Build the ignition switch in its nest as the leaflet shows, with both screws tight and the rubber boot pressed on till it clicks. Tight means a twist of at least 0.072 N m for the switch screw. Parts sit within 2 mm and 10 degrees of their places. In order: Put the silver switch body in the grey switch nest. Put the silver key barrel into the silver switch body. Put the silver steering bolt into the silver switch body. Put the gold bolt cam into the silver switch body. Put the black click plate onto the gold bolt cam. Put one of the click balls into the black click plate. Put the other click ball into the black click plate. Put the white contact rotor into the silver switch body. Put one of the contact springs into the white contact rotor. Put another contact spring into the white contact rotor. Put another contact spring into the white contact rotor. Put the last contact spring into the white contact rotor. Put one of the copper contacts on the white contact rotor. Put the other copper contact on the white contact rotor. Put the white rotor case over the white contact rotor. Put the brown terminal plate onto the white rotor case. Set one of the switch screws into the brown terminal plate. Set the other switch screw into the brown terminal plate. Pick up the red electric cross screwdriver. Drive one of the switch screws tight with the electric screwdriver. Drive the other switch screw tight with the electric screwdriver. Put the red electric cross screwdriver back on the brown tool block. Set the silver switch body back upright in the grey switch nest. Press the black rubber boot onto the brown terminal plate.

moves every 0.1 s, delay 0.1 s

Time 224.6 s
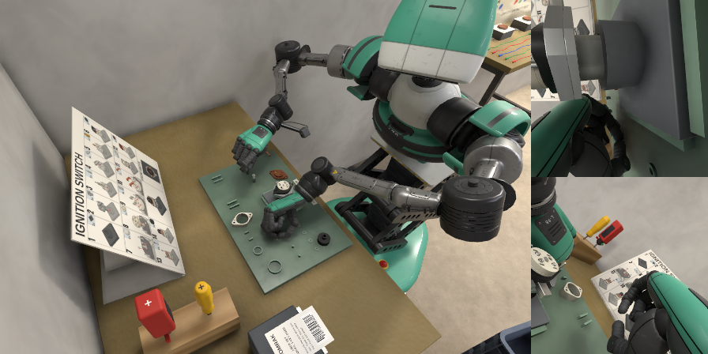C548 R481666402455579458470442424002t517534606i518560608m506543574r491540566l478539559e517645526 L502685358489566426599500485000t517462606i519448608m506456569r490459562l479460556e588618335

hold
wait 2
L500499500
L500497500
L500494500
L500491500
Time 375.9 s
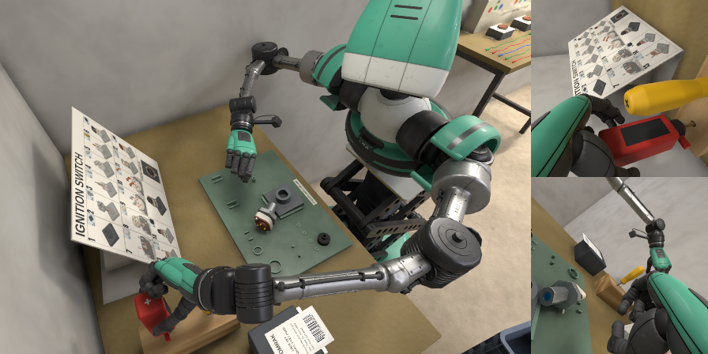C548 R480661388481580443522447419002t517534607i518559608m506543574r490540566l479539559e496641517 L448640298430562465543498410060t515491625i523416626m507416625r490459564l478460558e569623315

Lr500501501
Lr500501501l501500501
L501499500
L505496502l501501501
L510491505
L515486507
L518484509
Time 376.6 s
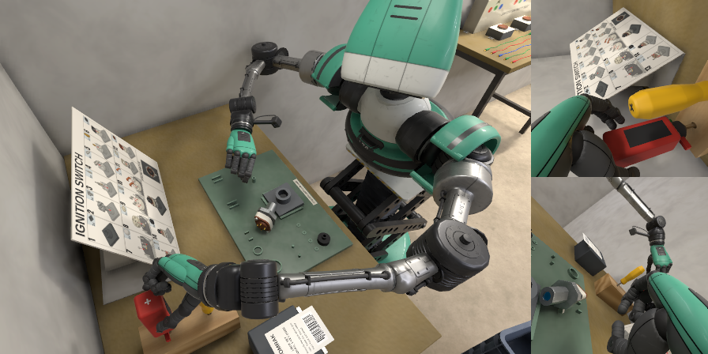C548 R480661388481580443522447419002t517534607i518559608m506543574r490540566l479539559e496641517 L451638299429562465543498410060t515491625i523416626m507416625r490460566l479461560e571623314

L517485509
L513488507e515491495
L507494504e509493498
Le503497499
hold
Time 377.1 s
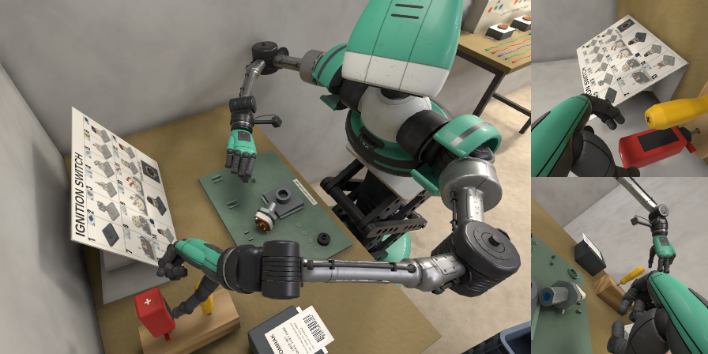C548 R480660388481579442522447419002t517534607i518559608m506543574r490540566l479539559e496641517 L457632303429561465543498410060t515491625i523416626m507416625r490460566l479461560e579619310

hold
hold
hold
L503491502t500498500i500502500m500503500
L506486504501500499500t500492500i500507500m500509500
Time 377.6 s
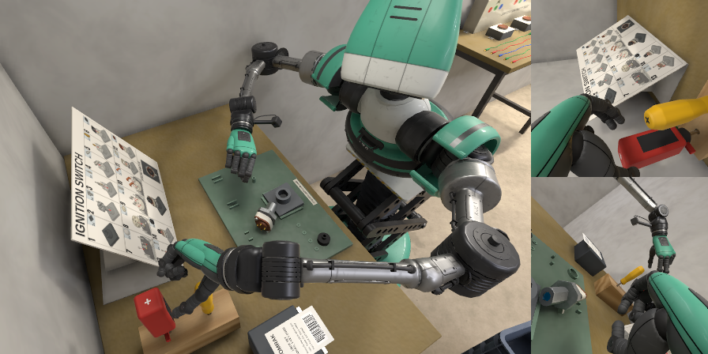C548 R480661388481579443522447419002t517534607i518559608m506543574r490540566l479539559e496642517 L458632303430562465543498410059t515490625i523416626m506417626r490460566l479461560e579619310

L512490509502498496500t500489500i500511500m500512500
L520502515504497493500t500489500i500512500m500513500
L530513522505496490500t500490500i500506500m500506500
L538520528506495489500t500497500i500506500m500504500
L542524531507494488500t500496500e531496492
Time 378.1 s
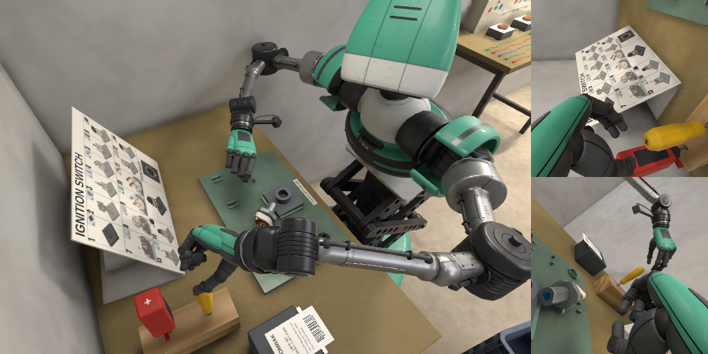C548 R480661388481580443522447419002t517534607i518559608m506543574r490540566l479539559e496642517 L469634311440572465548498412031t515476625i523430626m506431626r490460566l479461560e588617307

L542524531508494487500t500496499i500504499m500504499
L542523532509495487500t501489497i500506498m500506498r500500497l500500498
L542525531509495487500t500499500i501500500m500499500r499500500l500499500
L542525531509494487500i500498501m500497501r500500501l500500501
L542524531509494487500m500497501l500500501e524502497
